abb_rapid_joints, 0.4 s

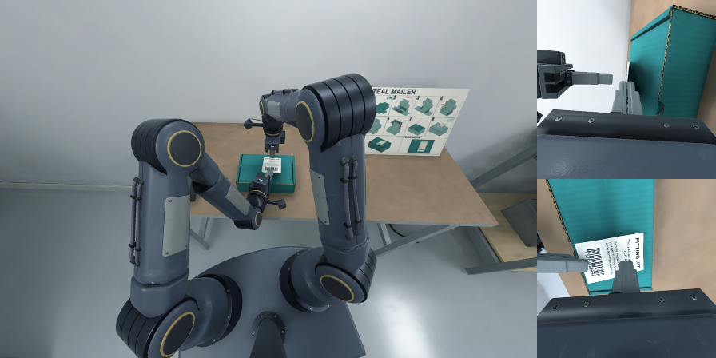R joints -36 42 -37 87 4 59 -69, 514 -144 136, 0 -1 -100, 96 -28 0, 0. L joints -35 60 5 127 13 -74 -108, 442 -119 112, 83 -52 -23, -22 7 -97, 0. Torso joints 545. Base. Head -13 56. Camera 43 -17 686, 54 -13 -83, -23 -97 0
T_ROB_R: MoveAbsJ [-36.3,42.0,-37.0,87.1,3.9,59.4,-69.1], vmax, fine, tool0;
T_ROB_R: g_MoveTo 0.0;
T_ROB_L: MoveAbsJ [-35.4,59.6,5.2,126.8,12.9,-74.2,-108.2], vmax, fine, tool0;
T_ROB_L: g_MoveTo 0.2;
Set_torso [544.9];
Set_base [0.0,0.0,0.0];
Set_head [-13.2,56.1];

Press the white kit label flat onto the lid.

T_ROB_R: MoveAbsJ [-36.2,43.1,-35.9,93.0,4.2,52.5,-68.5], vmax, fine, tool0;
T_ROB_L: MoveAbsJ [-34.9,58.7,5.9,126.7,15.2,-67.7,-107.9], vmax, fine, tool0;
